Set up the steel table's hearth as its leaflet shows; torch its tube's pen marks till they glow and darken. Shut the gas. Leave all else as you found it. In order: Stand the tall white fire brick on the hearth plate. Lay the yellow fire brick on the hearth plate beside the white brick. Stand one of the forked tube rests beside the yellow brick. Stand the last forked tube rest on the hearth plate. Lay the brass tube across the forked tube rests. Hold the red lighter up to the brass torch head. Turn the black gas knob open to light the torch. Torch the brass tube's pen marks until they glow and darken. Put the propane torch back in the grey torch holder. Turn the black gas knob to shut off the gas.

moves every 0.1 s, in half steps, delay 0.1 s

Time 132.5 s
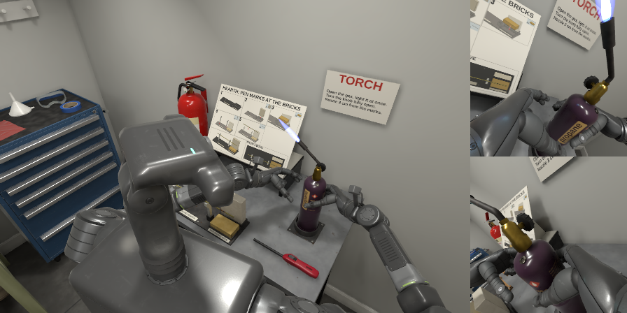C537 R562674421416544532536500593086t517501626i521597627m503606626r487606622l472604602e596654305 L548669427581547465460500408095t515509624i524398625m507398625r490460566l479461559e426672405

Rt501492498i501506498
Rt499492498i501508498
Rt498494498i501508497
Rt498496499i500508497
Ri500505498
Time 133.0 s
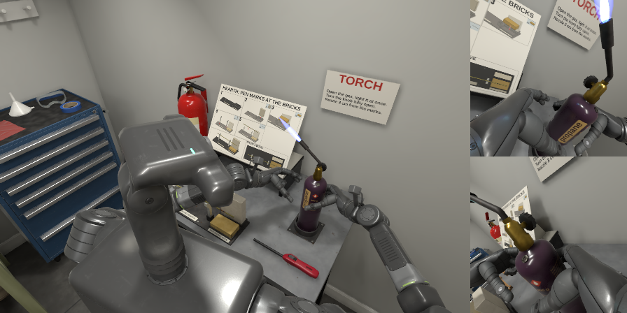C537 R562674421416544532536501593096t516490623i522603625m504606625r487607622l472605602e596654305 L548669427581547465460500408095t515509624i524398625m507398625r490460566l479461559e426672405

Rt499499500i500505498
Ri500505498
hold
hold
hold
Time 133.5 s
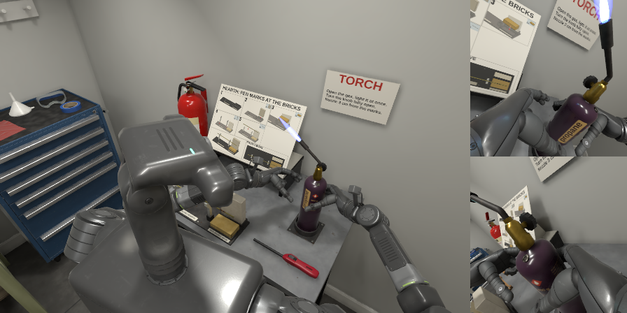C537 R562674421416544532536501593096t515488623i521606624m504606625r487607622l472605602e596654305 L548669427581547465460500408095t515509624i524398625m507398625r490460566l479461559e426672405

hold
hold
Ri500501500
R496498500i500500501
R494498501
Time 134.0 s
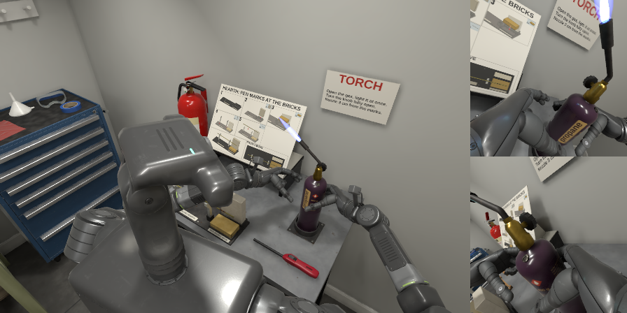C537 R562674421416544532536500593096t515488623i521607624m504606625r487607622l472605602e596654305 L548669427581547465460500408095t515509624i524398625m507398625r490460566l479461559e426672405

hold
hold
R509498495503500508500
R523498491506500517500
R537500486509500527500
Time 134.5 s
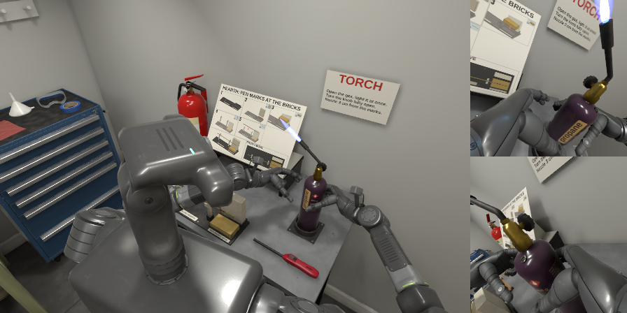C537 R564674421414540532536501593096t515488623i521604625m504606625r487607622l472605602e596655304 L548669427581547465460500408095t515509624i524398625m507398625r490460566l479461559e426672405

R545498485514502533500 L500500498
R548500482514502535500 L519510492
R545500485514502535500e478536501 L538520483500498500500
R539500487512500531500e478530505 L548526480
R529498491509500523500e479528509 L548526480
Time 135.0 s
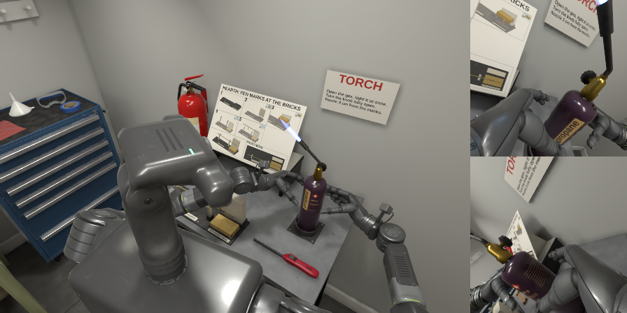C537 R576673417407509537537500593096t515488623i521604625m504606625r487607622l472605602e590666302 L554672425581547465460500408095t515509624i524398625m507398625r490460566l479461559e430673403

R513496494505500511500 L546526480
L542524481
R496496498 L525514487
R496498498500500500500
hold
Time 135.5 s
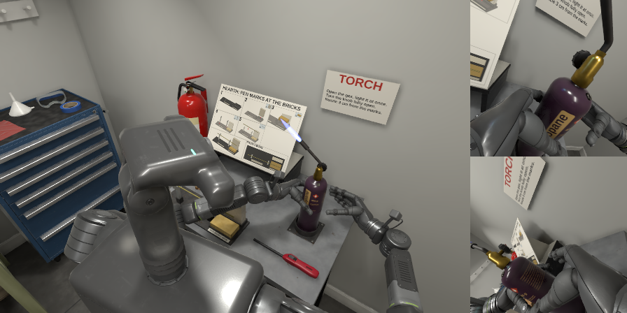C537 R579672416407500537537500593096t515488623i521604625m504606625r487607622l472605602e587670303 L564678421581547465461500408095t515509624i524398625m507398625r490460566l479461559e441676399

hold
hold
Ri499502499m500493500r500498500
Ri497502499m500467495r500480501l501491504
Ri496502499m501445473r501448487l503463506
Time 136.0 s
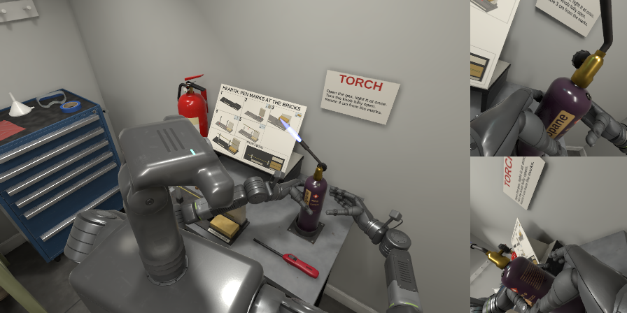C537 R579673416407500537537500593096t515488623i520604625m504601625r487605622l472605602e587670303 L564678421581547465461500408095t515509624i524398625m507398625r490460566l479461559e441676399

Ri496502499m502450457r503438457l507439486
Rm503474461r502460448l506448460
Rr502487464l505475456
Rm500498493r501499488l500497475
Rm500500495r500500498l500500492
